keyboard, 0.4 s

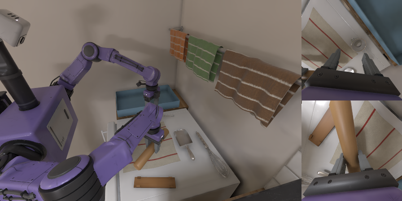R -4 562 421, 0 100 0, -82 0 57, 39. L -3 511 682, 0 100 0, 65 0 76, 67. Base. Camera 644, -1 57 82, 100 2 0

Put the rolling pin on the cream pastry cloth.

R> a2 f5 w28 q13 x10 L> d13 f11 w2 e10 x5
